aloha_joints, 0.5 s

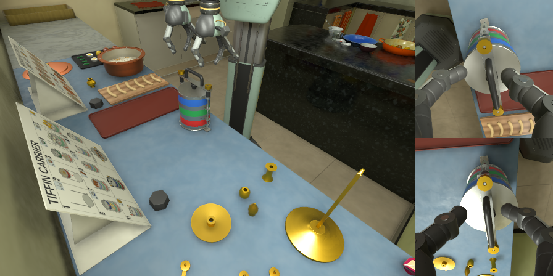R joints 125 31 -118 112 -71 24 17, 492 -156 1169, 0 0 -100, -87 49 0, 36, tips 0 -27 145, 23 99 132, 0 26 147, -23 103 129. L joints 120 2 -119 81 -67 34 -54, 563 -6 1169, -1 0 -100, 74 -67 -1, 36, tips 0 28 145, 23 -98 133, 0 -26 147, -23 -103 129. Torso joints 866. Base. Camera 1237 248 1456, -70 -26 -67, -37 93 2
[2.092, 0.035, -2.076, 1.413, -1.177, 0.592, -0.942, 0.28, 0.000, 0.028, 0.145, 0.023, -0.098, 0.133, 0.000, -0.026, 0.147, -0.023, -0.103, 0.129, 2.180, 0.545, -2.064, 1.958, -1.235, 0.414, 0.291, 0.28, 0.000, -0.027, 0.145, 0.023, 0.099, 0.132, 0.000, 0.026, 0.147, -0.023, 0.103, 0.129, 0.866, 0.000, 0.000, 0.000]

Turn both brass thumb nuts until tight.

done
